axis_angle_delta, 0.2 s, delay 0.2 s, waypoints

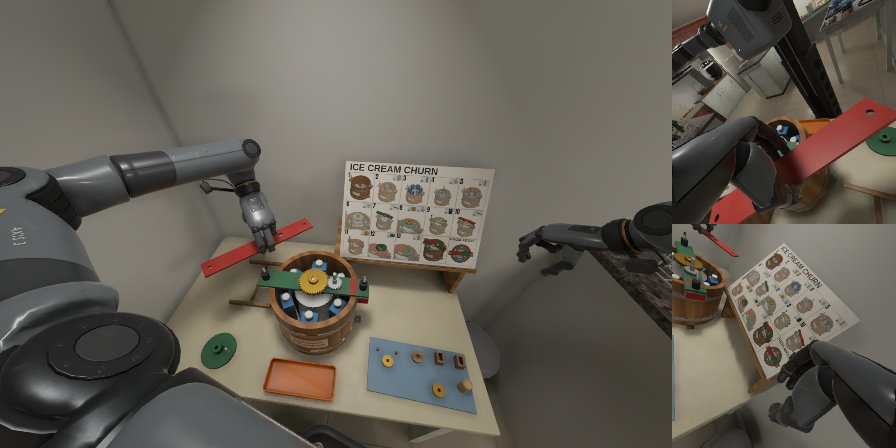R 613 -270 323, 1 1 -100, 63 78 1, 30, tips 17 24 124, 26 70 124, 6 70 125, -13 40 67. L 440 393 285, -3 0 -100, 51 86 -1, 42, tips 16 -17 123, 26 -75 125, 6 -76 125, -13 -42 56. Base. Camera 127 33 745, 68 29 -67, 39 -92 0

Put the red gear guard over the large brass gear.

right position: 0.0 0.0 0.0; rotation: -0.05 -0.12 0.99 0.8; gripper: 3.0; thumb: 0.0 0.0 0.0; index: 0.0 0.0 0.0; middle: 0.0 0.0 0.0; ring: 0.0 0.0 0.0
left position: -0.5 -8.9 0.0; rotation: -0.02 0.03 -1.00 23.1; gripper: 2.8; thumb: 0.2 -2.6 -0.6; index: -0.1 1.4 -0.2; middle: 0.0 1.3 -0.4; ring: 0.0 0.0 0.0
base: 0.0 0.0 0.0
